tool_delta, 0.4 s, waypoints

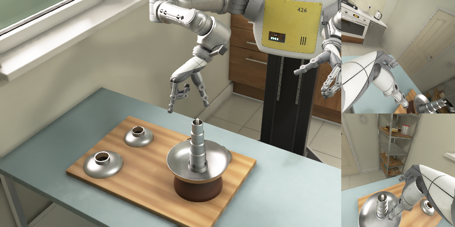R 20 771 1123, 7 92 -38, -98 -1 -20, 68, tips 9 -7 134, 16 107 136, 6 47 80, -11 44 71. L 402 738 1194, -82 39 -42, -49 -8 87, 104, tips 9 10 133, 25 -112 135, 7 -113 135, -11 -113 131. Base. Camera 1086, -2 58 82, 100 4 0

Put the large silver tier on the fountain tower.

R439579515501507499482t503515500i500491500m500500501r500500500 L501502501m500500500 B500500500
